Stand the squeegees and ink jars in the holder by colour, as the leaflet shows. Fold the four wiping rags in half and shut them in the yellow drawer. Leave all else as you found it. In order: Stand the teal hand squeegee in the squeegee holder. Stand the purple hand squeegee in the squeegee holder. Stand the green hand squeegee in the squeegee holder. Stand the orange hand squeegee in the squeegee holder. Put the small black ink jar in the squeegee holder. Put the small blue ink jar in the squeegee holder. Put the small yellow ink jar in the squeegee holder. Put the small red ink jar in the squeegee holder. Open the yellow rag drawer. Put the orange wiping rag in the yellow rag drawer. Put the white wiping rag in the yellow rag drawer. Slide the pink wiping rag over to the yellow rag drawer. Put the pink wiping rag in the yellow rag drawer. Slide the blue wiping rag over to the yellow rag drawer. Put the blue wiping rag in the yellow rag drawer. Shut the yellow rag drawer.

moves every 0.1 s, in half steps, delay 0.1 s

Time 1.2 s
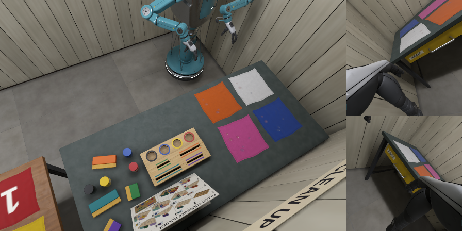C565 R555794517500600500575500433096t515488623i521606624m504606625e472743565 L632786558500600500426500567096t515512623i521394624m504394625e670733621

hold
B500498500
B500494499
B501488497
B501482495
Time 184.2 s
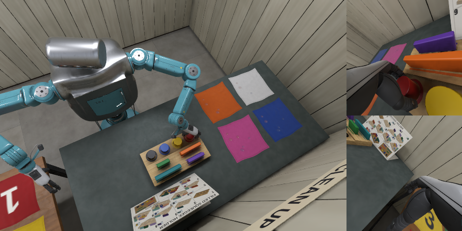C565 R367761275500600500563500422096t515488623i521606624m504606625e294702337 L548790346500600500401500511063t515493624i521415625m504415625e542723417

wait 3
L500494502
Rt500501501i500498501m500499500 L500486502
L500472500
R504500501t500504501i500497501m500498500 L500460500t500499500
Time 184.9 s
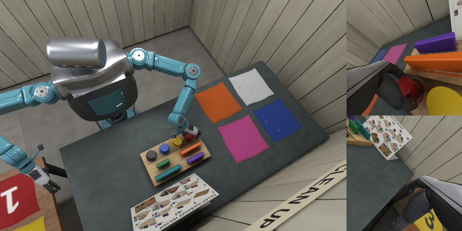C565 R367761275500600500563500422096t515488623i521606624m504606625e294702337 L548789346500600500401500511064t515493624i521414625m504414625e542723418

R509500503t500505502 L498450500500502500500
R515500504500502500500t500509502i500495501m500496500 L498448502500506498500i500501500
R525500506t500503501m500496500 L496456503499512496500t500495500i500503500m500502500
R536500508500504500500t500502500m500499500 L493464505497518496500t500498500
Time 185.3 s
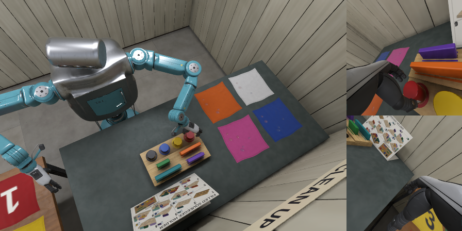C565 R369761276500600500562500422094t515494625i521602625m504603625e295703336 L548779347501600500401501513063t515492624i521414625m504414625e543719420

R544500511500506500500t500506501i500495501m500498500 L487474508495524495500t500496500
R553500514500506500500t500502500i500496500m500495500 L488482512495530493500t500492500i500505500m500503500
R557500515500506500500t500501499m500495500 L486488512495532493500t500499500i500501500m500501500
R561500514500506500500t500500499i500499499m500495500 L486488510495532493500t500495500i500504500m500503500
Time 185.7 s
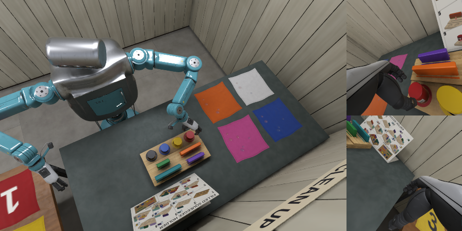C565 R378761278500600500559500419084t515499626i521596626m504600625e298705329 L546773348505600496405506530056t515488624i521417625m504416625e544717426

R561502516500506500500t500501499i500498499m500495500 L486488510495534493500t500502500i501500500
R561502516500506500500t500503500i500497500m500495500 L488486512495534493500t500501500i500501500m500503500
R561500516500506500500t500504500i500495500m500495500 L488486512495532493500t500501500
R563500514500506500500t500504500i500495500m500495500 L486486512495532493500t500499500i500502500m500502500
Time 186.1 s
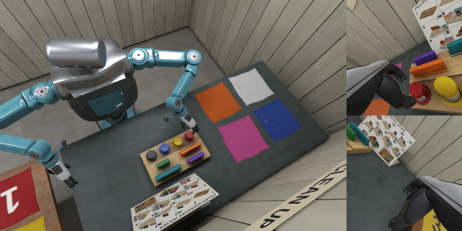C565 R391762281500600500555500417079t515500625i521593625m504593625e306710318 L543770350509599491416512552052t515486624i521420625m504419625e543715436

R561500514500506500500t500504500i500496500m500495500 L486488510495534493500t500496500
R559500515500506500500t500504500i500497500e559514452 L488488512495534493500t500498500i500502500m500502500
R555500513500504500500t499500500i500499500m500499500e558510458 L488488512495532493500t500497500i500502500
R551500512500504500500t500505500i500496500m500499500e555514465 L488486512495532493500t500501500i500501500
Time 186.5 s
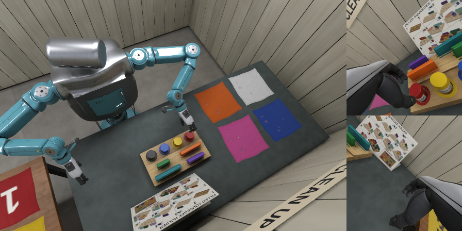C565 R404762284500600500551500414069t515504625i521588625m504588625e317715307 L540767352512598485432519570048t515484624i521421625m504421625e541712446

R540500512500504500500t500501500i500499500 L487488510495528495500
R530500509500504500500t500503500i500498500m500498500 L491490508495524495500t500501500
R519500505t500509500i500494500m500496500 L493494505497518496500
R512502502t500501500i500501500m500500499 L496496503498510498500
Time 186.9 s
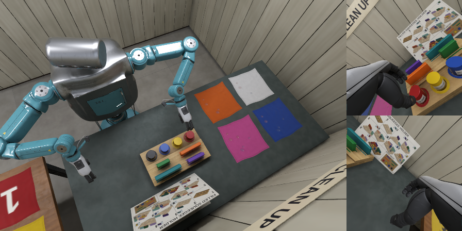C565 R413761287500600500549500413065t515507625i521586625m504587625e327717301 L538765354513597479449525582047t515484624i521422625m504422625e539709455

Rt500499500m500501500
L500498500500502500500
hold
L500500500
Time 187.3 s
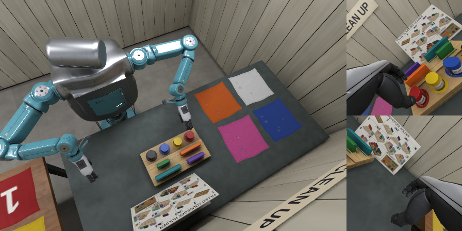C565 R415762287500600500549500413063t515508625i521586625m504586625e329718300 L537764355512597477453526585047t515484624i521422625m504422625e538709456

hold
B498503500
B495508500
B491514500
B487520500
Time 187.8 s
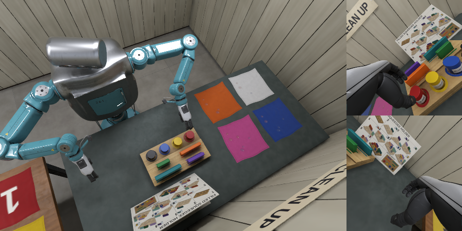C565 R415762288500600500549500413064t515508625i521587625m504587625e330718302 L538764356513597478454526585047t515484624i521422625m504422625e539709458

B483525500
B480530500
B477535500
B475540500
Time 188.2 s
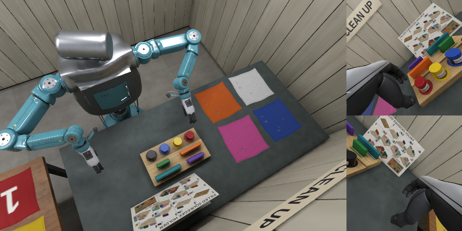C565 R421762300500600500549500413064t515508625i521587625m504587625e336718313 L544764368512597478454526585047t515484624i521422625m504422625e545709469

B472544500
B469547500
B467550500
B465553500
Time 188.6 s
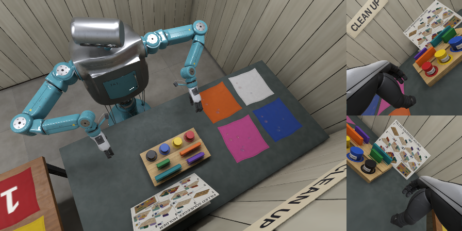C565 R432762320500600500549500413064t515508625i521587625m504587625e347718334 L555764388512597477454526585047t515484624i521422625m504422625e555709489

B464555500
B463557500
B462559500
B461560500
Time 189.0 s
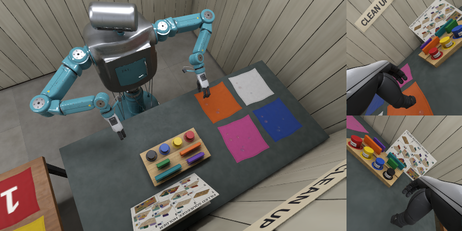C565 R446762346500600500549500413064t515508625i521587625m504587625e360718359 L568764414512597477454526585047t515484624i521422625m504422625e569709515

B461559500
B462559500
B463558500
B463556500
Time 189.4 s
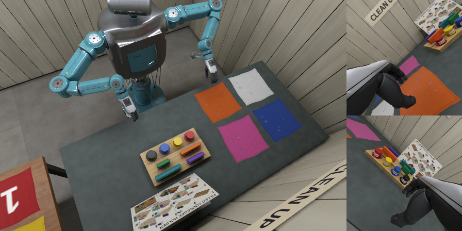C565 R461762374500600500549500413064t515508625i521587625m504587625e375718387 L583764442512597477454526585047t515484624i521422625m504422625e584709543

B464554500
B466552500
B469549500
B471545500
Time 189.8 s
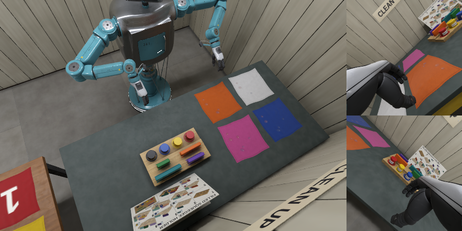C565 R474762400500600500549500413064t515508625i521587625m504587625e389718413 L597764468512597477454526585047t515484624i521422625m504422625e597709569

B473541500
B476536500
B479532500
B483527500
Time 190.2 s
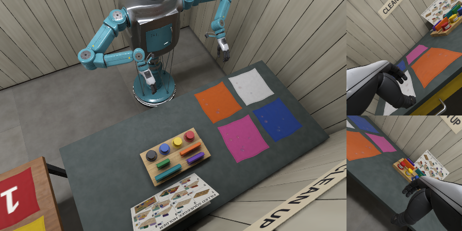C565 R485761419500600500549500413064t515508625i521587625m504587625e399718433 L607764487512597477454526585047t515484624i521422625m504422625e608709589

B486522500
B489516500
B493511500
hold
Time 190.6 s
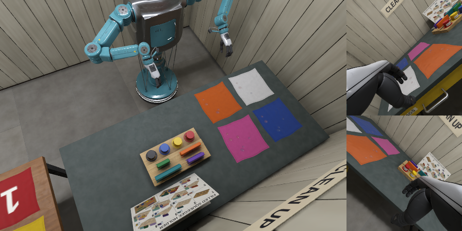C565 R490762430500600500549500413064t515508625i521587625m504587625e405718443 L613764498512597477454526585047t515484624i521422625m504422625e614709599

hold
hold
hold
hold
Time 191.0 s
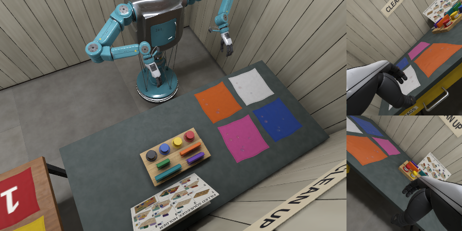C565 R491762431500600500549500413064t515508625i521587625m504587625e406718444 L613764499512597477454526585047t515484624i521422625m504422625e614709600

hold
R500500500
hold
hold
hold
